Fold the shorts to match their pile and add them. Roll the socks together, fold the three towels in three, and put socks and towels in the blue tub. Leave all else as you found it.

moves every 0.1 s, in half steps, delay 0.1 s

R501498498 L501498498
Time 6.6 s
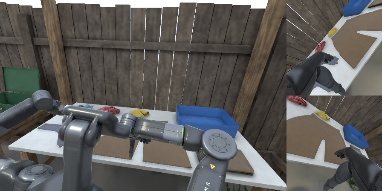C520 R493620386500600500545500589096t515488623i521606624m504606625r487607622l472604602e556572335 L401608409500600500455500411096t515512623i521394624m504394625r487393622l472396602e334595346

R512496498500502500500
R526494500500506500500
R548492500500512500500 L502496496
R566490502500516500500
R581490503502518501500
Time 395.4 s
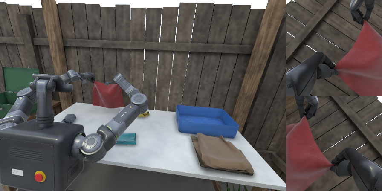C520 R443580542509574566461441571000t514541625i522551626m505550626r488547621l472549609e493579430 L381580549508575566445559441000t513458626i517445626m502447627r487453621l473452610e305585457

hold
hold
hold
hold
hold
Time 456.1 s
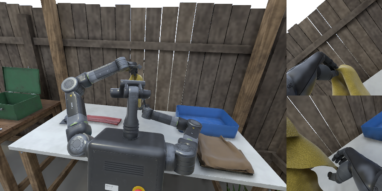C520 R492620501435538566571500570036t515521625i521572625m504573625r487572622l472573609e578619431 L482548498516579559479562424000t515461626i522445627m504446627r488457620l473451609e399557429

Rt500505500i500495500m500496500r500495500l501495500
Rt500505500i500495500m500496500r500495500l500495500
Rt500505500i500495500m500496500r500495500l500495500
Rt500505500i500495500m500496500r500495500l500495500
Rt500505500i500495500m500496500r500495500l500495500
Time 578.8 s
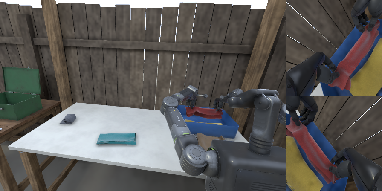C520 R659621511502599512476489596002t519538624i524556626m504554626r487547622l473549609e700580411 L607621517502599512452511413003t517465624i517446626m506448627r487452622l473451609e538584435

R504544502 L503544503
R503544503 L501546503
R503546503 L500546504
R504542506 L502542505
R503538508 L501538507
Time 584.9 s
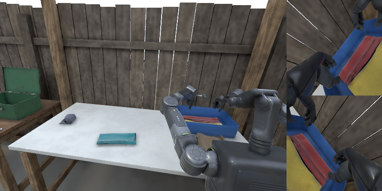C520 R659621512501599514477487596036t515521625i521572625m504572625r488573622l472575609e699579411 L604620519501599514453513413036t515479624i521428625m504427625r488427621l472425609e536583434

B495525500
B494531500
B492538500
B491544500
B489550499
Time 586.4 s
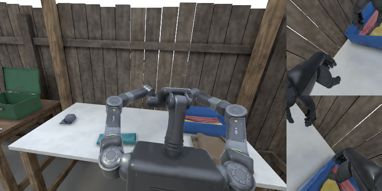C520 R570620504502599514477487596036t515521625i521572625m504572625r488573622l472575609e611579403 L515620511502599514452513413036t515479624i521428625m504427625r488427621l472425609e448583427

B484571499
B485570499
B486567500
B487562500
B488557500
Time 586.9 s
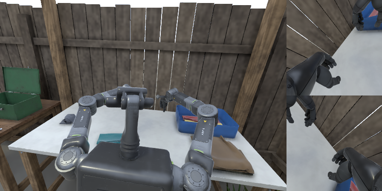C520 R534620501502599514477487596036t515521625i521572625m504572625r488573622l472575609e574579400 L479620509502599514452513413036t515479624i521428625m504427625r488427621l472425609e412583424

B489553499
B490548500
B491543500
B493536500
B494529500
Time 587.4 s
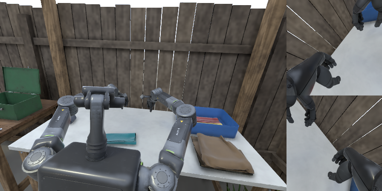C520 R509620499502599514477487596036t515521625i521572625m504572625r488573622l472575609e550579398 L454620507502599514452513413036t515479624i521428625m504427625r488427621l472425609e387583422

B495522500
B497515500
B498507500
hold
L503498497
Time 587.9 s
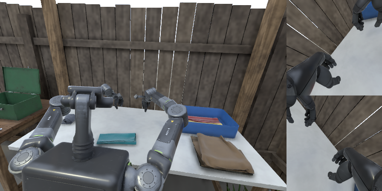C520 R502620499502599514477487596036t515521625i521572625m504572625r488573622l472575609e543579398 L448620506502599514452513413036t515479624i521428625m504427625r488427621l472425609e380583422

hold
hold
hold
hold
hold
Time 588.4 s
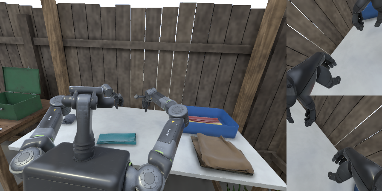C520 R503620498502599514477487596036t515521625i521572625m504572625r488573622l472575609e543579397 L448620506502599514452513413036t515479624i521428625m504427625r488427621l472425609e381583422

R500498496l500501500 L500498496t500501500i500498500m500499500r500499500l500498500
R493500486498498499500t500495499i500506500m500506500r500506500l500506500 L494498484t500507500i500492500m500493500r500493500l500493500
R486500477496496498500t500492499i500509500m500509500r500509500l501508500 L488498471497498501500t500509500i500491500m500491500r500492500l500491500
R477504462494494500500t500492500l500507500 L481500453493498501500t500507500r500493500l501494500
R470506453492492499500l500504500 L479504441490498502500l500497500
R466512447490490498500 L475510435490498502500l500499500
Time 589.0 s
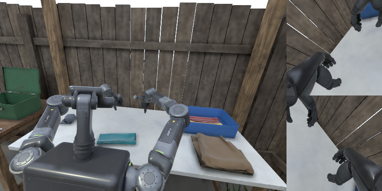C520 R500621493502599511474490596052t515513624i521581625m504581625r487581622l472583610e545578396 L446621499501599511453510412053t515487624i521419625m504419625r488419621l473417609e373581419

R464516446490488498500 L475512431490498502500e457490484
R466520447490490498500 L476516434490498502500e461490484
R466522447490490498500 L479520435490498502500e463496485
R465522449487488499500 L481522436490498504500e468500489
R467526449487488499500 L483526437488496504500e472502488
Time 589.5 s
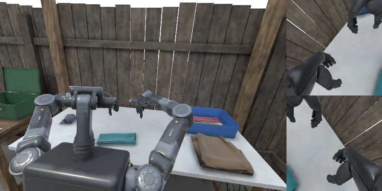C520 R491626480503600503465498594054t515512625i521581625m504581625r487582622l472584610e547577394 L440625483499600504455503411054t515488624i521419625m504418625r488418621l472416609e362580415

R469528450488488497500e499504502 L487528438488496502500e475502487
R471528451490490498500 L488530441488498502500e480500490
R472534452490490498500 L490534442490498504500e480506492
R471532455492490499500 L493532445490498502500e483506493
R475536457492492499500 L494538448490498502500
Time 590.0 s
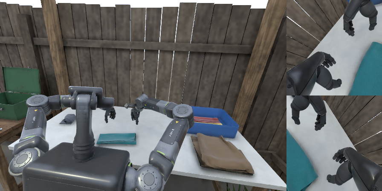C520 R483634468505600494456508590054t515512625i521581625m504581625r487582622l472584610e548578394 L436633468496600495457493410054t515488624i521419625m504418625r488418621l472416609e356580412

R477536462492492499500 L495540455490498502500
R484532472494494500500 L495536465492498503500
R487524479496496500500 L497528475
R495512487497498501500 L500514485497500501500
hold
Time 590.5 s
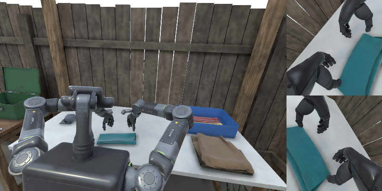C520 R478642460506599489452513587054t515512625i521581625m504581625r487582622l472584610e548580395 L435642459494599489458487410054t515488624i521419625m504418625r488418621l472416609e354583411

hold
hold
hold
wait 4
R499502497 L498502495
R495506496 L494508493500498500500
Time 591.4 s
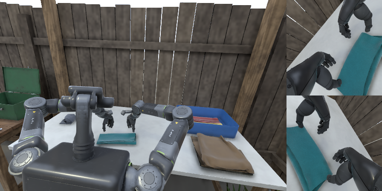C520 R478643460506599489452513587054t515512625i521581625m504581625r487582622l472584610e548580395 L435643458494599488458487410054t515488624i521419625m504418625r488418621l472416609e354583412

R492516494500498500500 L491516490
R490520494 L491520490500498500500
R490524494500496500500 L491524490
R492524494 L495526491500498500500
R496526494 L496526494
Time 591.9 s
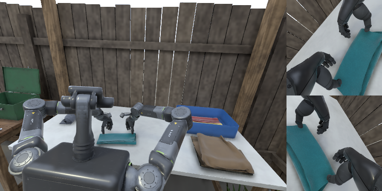C520 R476648459506599489450513585054t515512625i521581625m504581625r487582622l472584610e547582396 L433648456495599488460487409054t515488624i521419625m504418625r488418621l472416609e352585411

R499526497 L499524497
R501520498 L501520498
R501514498 L501516498e505504504
R501510498e497500503 L501510498e504500502
R501510498 L501508498
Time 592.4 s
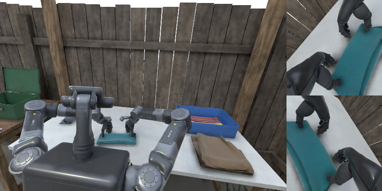C520 R476654459506599488450513585054t515512625i521581625m504581625r487582622l472584610e547584397 L433654456495599488460487409054t515488624i521419625m504418625r488418621l472416609e352587412

R501508498 L501508498
R501510498 L501510498
L501504498
Rt501500500
Li500499501
hold
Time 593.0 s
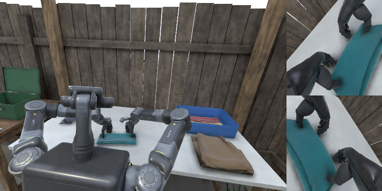C520 R476655459506599489450513585054t515512624i521581625m504581625r487582622l472584610e547585397 L433655456495599488460487409054t515488624i521420626m504418625r488418621l472416609e352588412

Ri501501500
R502502496t500505500i500495500m500495500r500495500l500496500 L500504496t500495500i500505500m500504500r500505500l500505500
R502500494 L498504495
R503500493m500495500r500495500 L497504492m500504501r500505500l500505500
R505500493t501505500i500495500m500495500r500495500l500496500 L497504492t501495500i500505500m500504500r500505500l500505500
R505500493t501505500i500496500m500495500r500495500 L498502490i500505500m500505500r500505500l500505500
R503500493i500496500m500495500r500495500l500496500 L497502492t500496500i500505500m500505500r500505500l500505500
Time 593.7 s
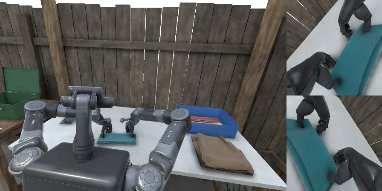C520 R477655458506599489450513585043t515516624i521574625m504574625r488575622l472578610e547584397 L433655455495599488460487409045t515484624i521425625m504424625r488425621l472423609e352588412

R503500493t500505500i500496500m500495500r500495500l500496500 L497502492t500496500i500505500m500505500r500505500l500505500
R504500491t500505500i500496500m500495500r500495500l500496500 L497502492t501496500i500505500m500505500r500505500l500505500
R504502491t500505500i500496500m500495500r500495500l500496500 L495502491t501496500i500505500m500505500r500505500l500505500
R505502493t500505500i500496500m500495500r500495500l500495500 L495502491t501496500i500505500m500505500r500504500l500505500
R505502493t501505500i500496500m500495500r500495500l500495500 L497502492t501497500i500506500m500505500r500504500l500505500
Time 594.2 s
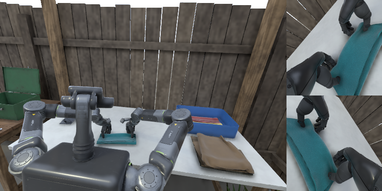C520 R477655457506599489450513585032t514521624i521569625m504567625r488568622l472573610e548584396 L432655454495599488460487409032t514478624i521431626m504431625r488432621l472430609e351588411

R505502493t501505500i500495500m500495500r500495500l500495500 L497502492t500497501i500506500m500505500r500504500l501506500
R506502492t501506500i500495500m500495500r500495500l501494500 L497502492t500497501i500506500m500505500r500504500l501506500
R506502492t500506500i500495500m500495500r500495500l501494500 L497502492t500496500i500507499m500505500r500504500l500506500
R506502492t500506500i500494500m500495500r500495500l500494500 L495502491t500495500i500508499m500505500r500505500l500505500
R503502493t500506500i500494500m500495500r500495500l500494500 L495504491t500495500i500508499m500505500r500505500l500505500
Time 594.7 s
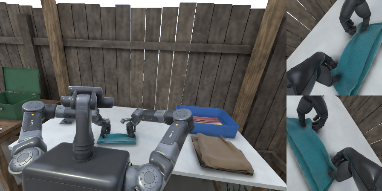C520 R478655455506599489450513585020t515527625i521564626m504559626r488559622l473563610e550584395 L432655453495599488460487409019t515473624i521438626m504439625r488439621l472440609e350588411

R505504493t500507499i500492499m500494499r500495500l500494500 L495504491t500495500m500505500r500505500l500506500
R506504492t500508499i500491499m500494499r500495500l500494500 L495504491t500495500i500507499m500505500r500505500l500506500
R508504492t500503499i500491499m500493499r500495500l500494500 L495504491t500494500i500503499m500506500r500505500l500506500
R508504492i500496499m500496499r500495500l500494500 L495504491t500494500m500506499r500505500l500505500
R508504492t501518495i499488496m501494497 L495506491t500498500m500507499r500505500
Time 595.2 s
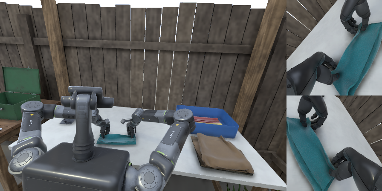C520 R478655454506599489450513585014t516529625i522560627m504555627r487552622l472554610e550584395 L431655451495599488460487409011t515468625i522441626m504444627r488447622l472449610e349588410

Rt502532488i498482492m501491495 Lt500496499i499505499m500504498r500504500l501500500
Rt504540482i498476490m501488494 Lt500485496i499511497m500506497r500503500
L495506496t501474490i499516494m501509495
Lt503468486i499519492m501511494
Ri498477490m500488494r500499500l500499500 Lr500502500l500501500
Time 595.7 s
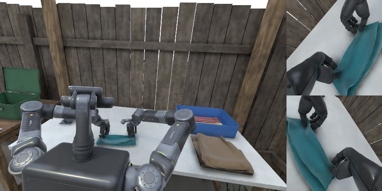C520 R478655454506599489449512585003t516538623i522557626m505555626r487549622l472551610e551584394 L431655451495599488460487409005t516465624i522443626m504445626r487451622l473450610e349588410

Rt504533484m500487494r500498500 Lt502471487
Rt504533483l500498499
Ri497477490
Rt503534483m502487494
Lm501511495
Rt503534483i496477490
Rm502486493 L497504497500498500500
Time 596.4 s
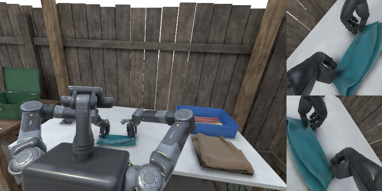C520 R478655454506599489450512585002t517538624i523557627m503554626r487548622l472549609e551584394 L431655451495599488460487409005t517464624i523443626m504445627r487452622l473451610e349588410

R504494495502500501500i496476489 L497496497501498498500
R504484495503500503500i498475489 L496484494504500495500
R503470493503500508500 L499470493506500492500i497517493
R503458493505502509500t502534482 L500456494508500492500e483486484
R504448495506504507500 L503444499507502494500e492476488
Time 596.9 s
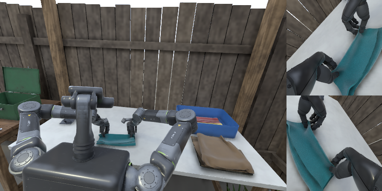C520 R478650453501600491449508586002t518538624i521556627m508554626r487547622l472549609e554583392 L431650450500600491460492409004t516463624i521443626m505446626r487452622l473451610e346587408

R507442499506504502500 L506438502507504499500
R508438501506504500500 L508436508506504500500
R508440501506504500500 L509438510506504500500
R510442502506506500500e502474486 L509442515504504500500
R512446503504504500500e502476486 L511444515504506500500
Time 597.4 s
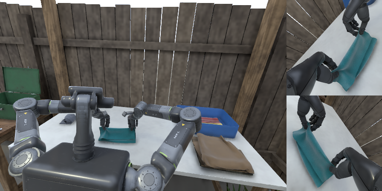C520 R480637453500600496452504588002t518538624i521556627m508554627r487547622l472549609e555578389 L433636452500600496457497410004t516463624i520443626m505446626r487452622l473451610e347582406

R513448505504504500500e502476486 L513450516504506500500
R514454508504504500500e502486490 L515454517504504500500
R515452511504506500500 L515452521504504500500
R516458513503506499500 L517458522504504502500
R518458518503504499500 L519458527504504502500
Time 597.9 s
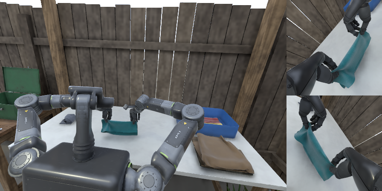C520 R483625456500600500456500590002t518538624i521556627m508554627r487547622l472549609e556573385 L436624457500600500453500412004t516463624i520443626m505446626r487452622l473451610e350578406

R519458521504504500500 L520458530503504499500
R522460524504504500500 L521460533503504499500
R523460527504506500500 L524460536504506500500e534484512
R526462530 L526462537
R527462533502504501500 L527462539504504500500
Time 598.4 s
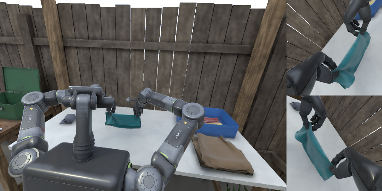C520 R488615463500600502460498592002t518538624i521556627m508554627r487547622l472549609e555571384 L442614466500600502449502414004t516463624i520443626m505446627r487452622l473451610e357574409

R530464538503506499500 L528466542504504500500
R531466541504506500500 L530468547504504500500
R532468542504506500500 L531470550503504499500
R534470544504504500500e485498511 L531472550503504499500
R534474544504504500500 L532476548504504500500
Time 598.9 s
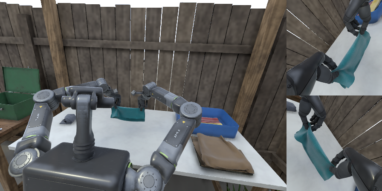C520 R497606474500600505464496593002t518538624i521556627m508554627r487547622l472549609e552571387 L450606479500600504446504416004t517463624i520443626m505446627r487452622l473451610e371573415

R532476542504504500500 L529478545504504500500
R527482533503504499500 L523484538504504500500
R518486525 L518488529
R510492513 L508492516
hold
